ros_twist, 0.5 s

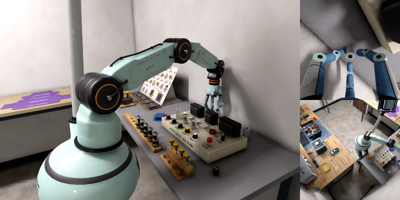R 645 180 67, 0 -1 -100, -37 93 -1, 37, tips 0 -26 146, 24 13 147, -23 13 147. Base. Camera -104 -574 493, 39 86 -33, 90 -43 -5

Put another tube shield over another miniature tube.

twist: {linear: {x: 0.000, y: 0.000, z: -0.028}, angular: {x: 0.00, y: 0.00, z: 0.00}}
gripper: {position: 0.010}
thumb: {thumb_x: 0.000, thumb_y: 0.014, thumb_z: 0.000}
index: {index_x: -0.011, index_y: -0.006, index_z: 0.000}
middle: {middle_x: 0.014, middle_y: -0.008, middle_z: 0.000}
cmd_vel: {linear: {x: 0.000, y: 0.000}, angular: {z: 0.000}}
